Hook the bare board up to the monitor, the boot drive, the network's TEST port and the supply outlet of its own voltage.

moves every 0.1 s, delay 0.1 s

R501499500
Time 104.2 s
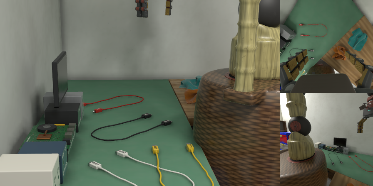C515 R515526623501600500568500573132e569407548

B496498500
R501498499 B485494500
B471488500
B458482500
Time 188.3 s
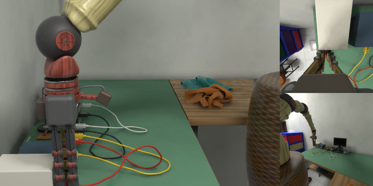C515 R463592433502600500494500600011e537460472

R494497500
R499497500
R502497500
R503497500
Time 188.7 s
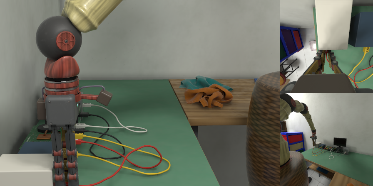C515 R463592433501600500494500600010e537460472

R503497501
Re497499498
R503496501
hold
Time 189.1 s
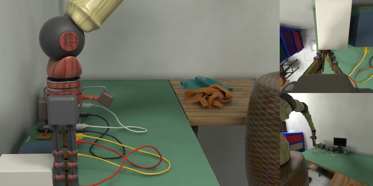C515 R463592433500600500494500600010e538458472

R503496501500500500529
hold
hold
hold
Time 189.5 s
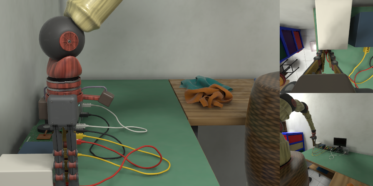C515 R463592433500600500494500600011e538457472

hold
hold
hold
hold
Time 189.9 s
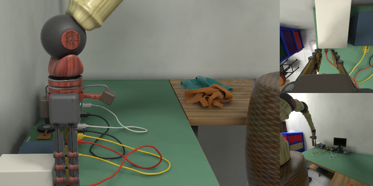C515 R464591433500600500494500600039e538457472

R502497500
R505488500
R508478501
R513467505
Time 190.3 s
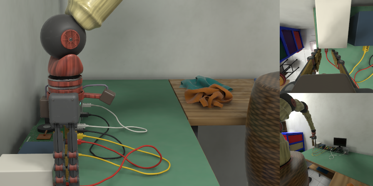C515 R464590433500600500494500600040e539456472

R519462512
R525462522
R530466532
R533469538500501499500
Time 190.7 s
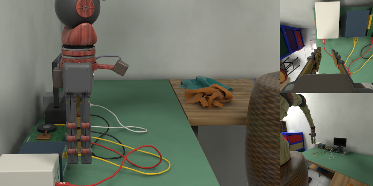C515 R471576438499600500494500600040e547443478

R534469538500502499500
R532472536
R529475533
R522481525
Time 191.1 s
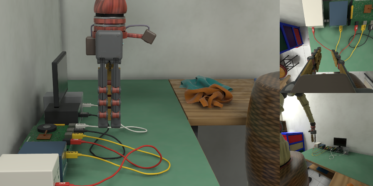C515 R485563453499600499496501600040e561428489

R515487517
R508493508
R504497503
hold
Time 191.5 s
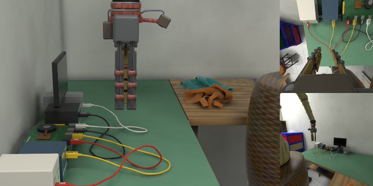C515 R492558461499600499496501600040e568423494

hold
hold
hold
hold
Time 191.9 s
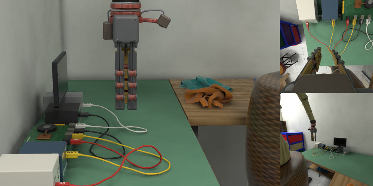C515 R492558461500600499496501600040e568423494

R501498500
hold
hold
hold
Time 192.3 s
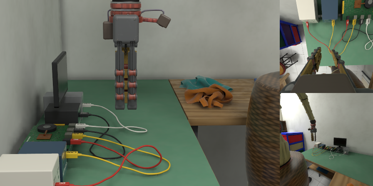C515 R492558461500600500496500600040e568423494

hold
hold
hold
hold
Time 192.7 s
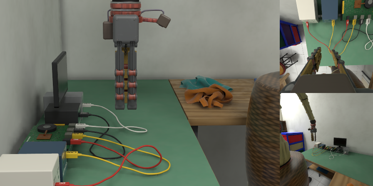C515 R492558461500600500496500600040e568423494

done
